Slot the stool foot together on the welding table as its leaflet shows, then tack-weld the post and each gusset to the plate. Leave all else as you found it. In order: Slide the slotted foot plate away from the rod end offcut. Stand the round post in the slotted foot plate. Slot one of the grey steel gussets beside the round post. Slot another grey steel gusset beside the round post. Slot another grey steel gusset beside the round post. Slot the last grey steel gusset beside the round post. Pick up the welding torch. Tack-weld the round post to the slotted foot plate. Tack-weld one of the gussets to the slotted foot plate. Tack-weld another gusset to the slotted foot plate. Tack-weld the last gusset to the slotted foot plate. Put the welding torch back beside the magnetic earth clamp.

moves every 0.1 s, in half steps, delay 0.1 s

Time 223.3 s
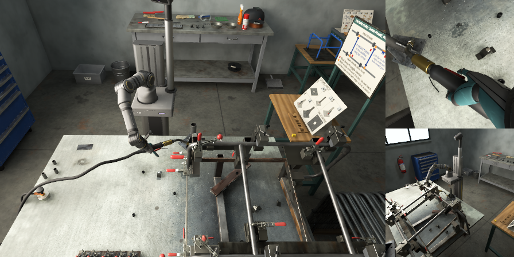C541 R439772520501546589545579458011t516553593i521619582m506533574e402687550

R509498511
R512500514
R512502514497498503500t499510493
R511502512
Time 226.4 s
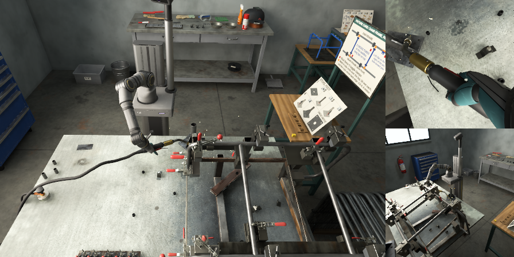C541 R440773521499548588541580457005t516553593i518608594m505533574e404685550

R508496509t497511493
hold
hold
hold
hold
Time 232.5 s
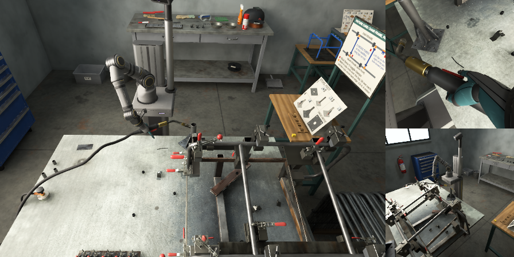C541 R430768558511559580545569443014t514550595i519620583m505533574e388660574

R529500502
hold
R513498504
hold
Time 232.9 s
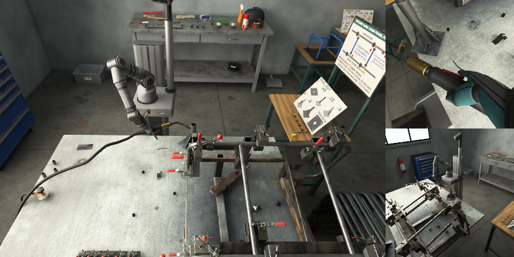C541 R435769557512559580545568442014t514550595i519620583m505533574e390661573

R507496504496506499500
hold
hold
hold
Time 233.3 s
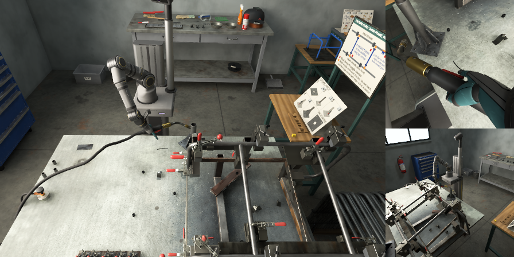C541 R435769557512559579545568442014t514550595i519620583m505533574e390661572

R508502500498508501500
R509506497499510504500
R511512491500512506500
R512516487501512509500
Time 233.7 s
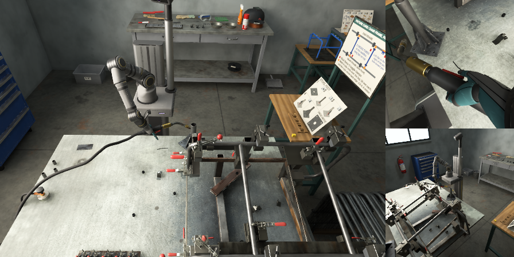C541 R435770556513559580544569442014t514550595i519620583m505533574e390661571

R514520483501514509500
R515520484501514509500
R513514485500512506500
R511508491499510504500
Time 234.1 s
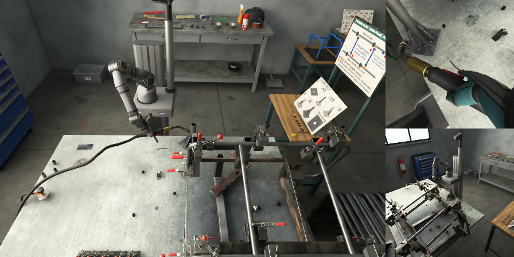C541 R437773553513557581539572443014t514550595i519620583m505533574e393664567

hold
R506500500
hold
hold
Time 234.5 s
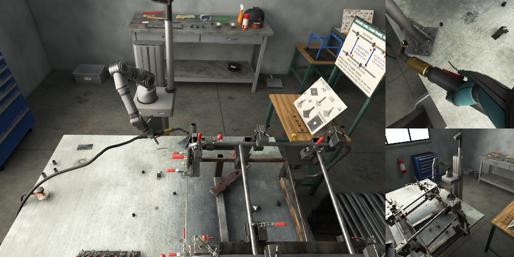C541 R438775552513557582537574443014t514550595i519620583m505533574e394665565

hold
R507496498496510501500
R509494492
R509496492
hold
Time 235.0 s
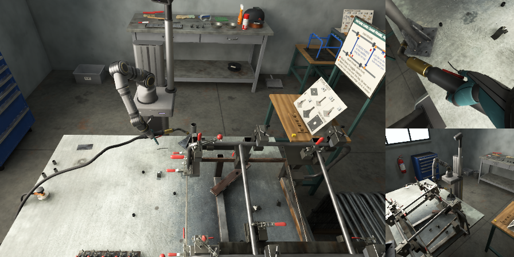C541 R438775551513557581536574443014t514550595i519620583m505533574e394665565

R506498502497508503500
R504498501496508505500
R504498501494508506500
R503498503493508508500
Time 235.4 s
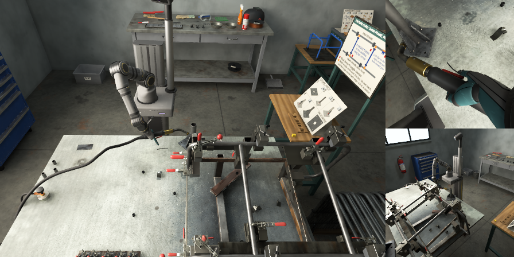C541 R438775550512557581535574443014t514550595i519620583m505533574e395665564

hold
R503496503
hold
hold
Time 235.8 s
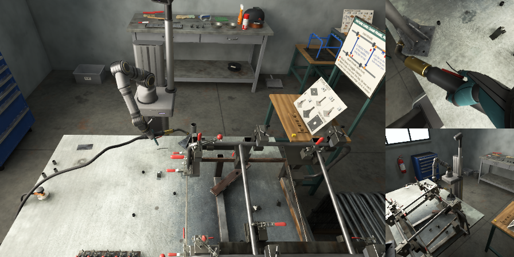C541 R438775550511558581533574442014t514550595i519620583m505533574e397664564

hold
Rt502513491i502491509
Ri501490510
Ri500490509
Rt502513492i498491508
Ri498491507
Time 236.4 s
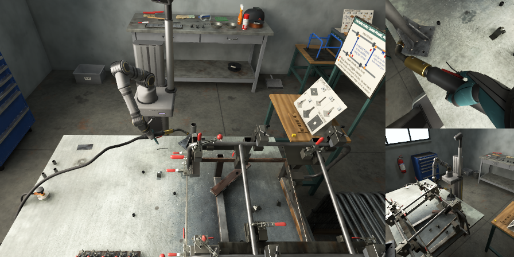C541 R438775550511558581533574442010t514550595i520612591m505533574e397664564

Rt501513492i498495504
Ri499498501
Rt500514491i500501499
hold
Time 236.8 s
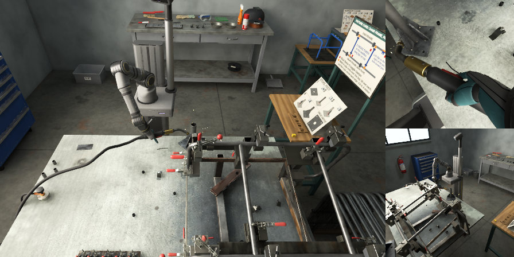C541 R438775550511558581533574442007t514550596i518606595m505532574e397664564

hold
hold
hold
hold
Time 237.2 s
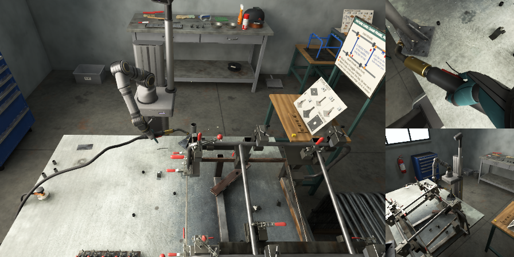C541 R438775550511558580533574442007t514550596i518605596m505532574e397664564

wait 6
Ri500488507
Rt500514491
Rt499514491
Rt498514491i501500500
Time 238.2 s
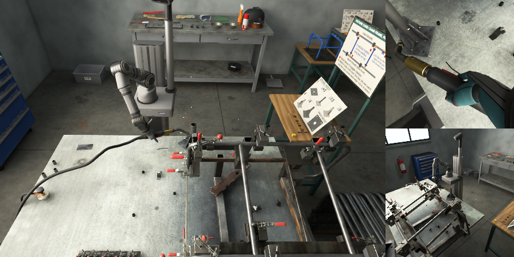C541 R438775550511558580533574442003t514550596i518597601m505532574e397664564

Ri500504498
Rt497515490
Rt496515490i499501499
hold
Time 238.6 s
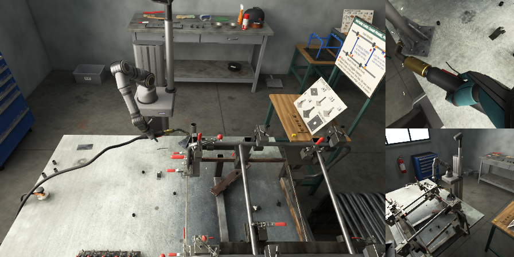C541 R438775550511558580533574442004t514550596i518599600m505533574e397664564

hold
hold
hold
hold
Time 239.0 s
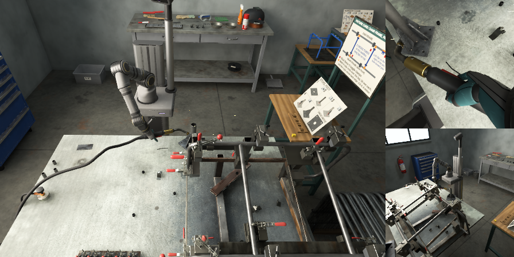C541 R438775550511558580533574442002t514550596i517596601m505533574e397664564

hold
Rt501514492i501509495
Rt502513492i502507497
Ri503506497
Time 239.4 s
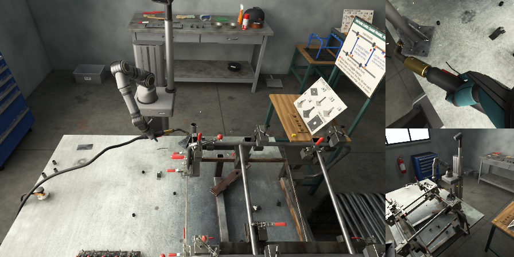C541 R438775550511558580533574442003t514549596i518597601m505533574e397664564

Ri504506496
Ri504506495
Ri503506495
Rt501514491i501506495
